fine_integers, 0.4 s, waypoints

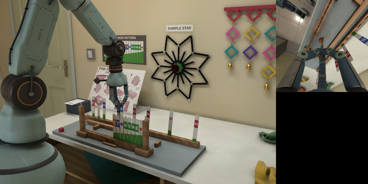R 369 -41 196, 1 -5 -100, 99 14 0, 0, tips 0 -8 146, 6 4 145, -5 4 145. Base. Camera -364 -849 522, 71 66 -24, 68 -73 -2
36919,-4056,19628,20365,23361,-513,0,0,-773,14576,579,449,14511,-540,415,14546,0,0,0

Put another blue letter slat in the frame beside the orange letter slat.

33110,-2911,18792,20354,23326,-632,1804,0,1251,13295,-1521,-1047,12810,1663,-1179,12646,-16,-18,-1
